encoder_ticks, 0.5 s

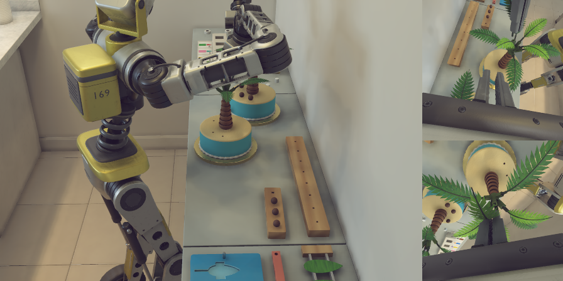R joints 113 35 -99 108 -60 73 143, 376 -45 304, -9 30 -95, -96 -29 0, 3. L joints 113 28 -119 69 -19 80 88, 483 69 328, -32 -63 -71, -88 47 -2, 11. Torso joints 453. Base. Camera -409 -1335 1001, 40 74 -54, 87 -48 -1
3335,2442,920,3279,1368,2882,3679,3,3339,2365,698,2834,1829,2955,3049,11,453,0,0,2048

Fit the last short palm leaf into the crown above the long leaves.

3328,2446,912,3302,1353,2865,3692,6,3339,2365,698,2834,1829,2955,3049,11,453,0,0,2048
